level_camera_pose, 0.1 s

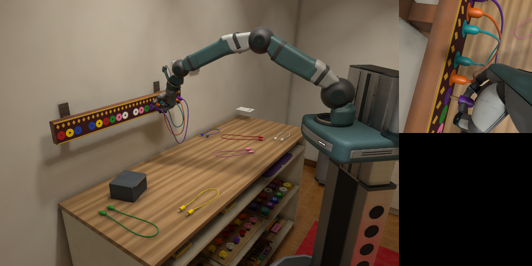R -209 403 1313, -83 54 -14, 43 78 45, 3, tips 18 33 106, 19 58 108, 7 45 63. Base. Camera 1506, 0 37 93, 100 0 0
R448601578417554486543578545003t500500500i500500500m500500500 B500500500

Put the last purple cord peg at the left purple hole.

R448601579419556483543576548000t501511495i502490495m500500501
